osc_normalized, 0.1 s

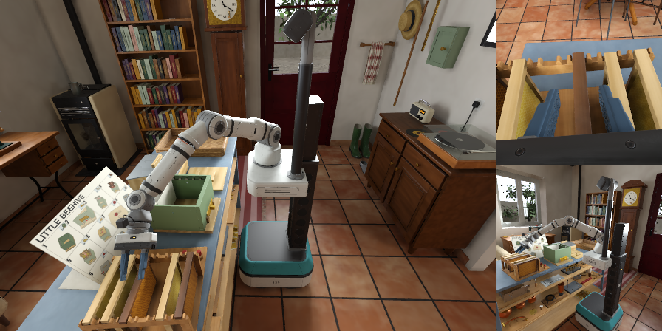R 489 723 1004, -6 82 -58, 100 7 0, 42. Base. Camera 105 1107 1647, 5 -83 -55, -100 -3 -4

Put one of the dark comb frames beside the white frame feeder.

[0.002, -0.001, -0.041, 0.000, 0.000, 0.000, 0.23, 0.000, 0.000, 0.000]
